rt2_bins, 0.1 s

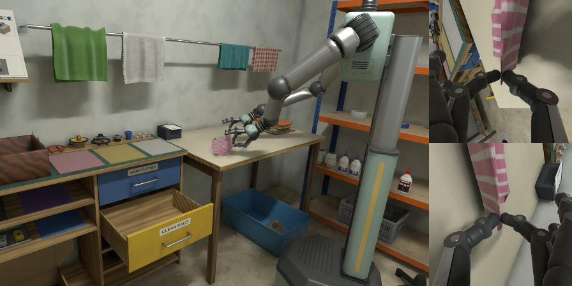R 703 -168 837, 71 34 -62, 57 25 78, 0, tips 0 -10 144, 23 78 145, 0 7 145, -23 78 145. L 587 70 836, 74 25 -62, -57 -27 -78, 0, tips 0 11 144, 23 -78 145, 0 -7 145, -23 -78 145. Base. Camera 84 1497 1286, 39 -88 -29, -91 -42 6

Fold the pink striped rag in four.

0 122 125 122 128 128 128 255 128 128 128 128 128 128 128 128 128 128 128 128 122 125 122 128 128 128 255 128 128 128 128 128 128 128 128 128 128 128 128 128 128 128
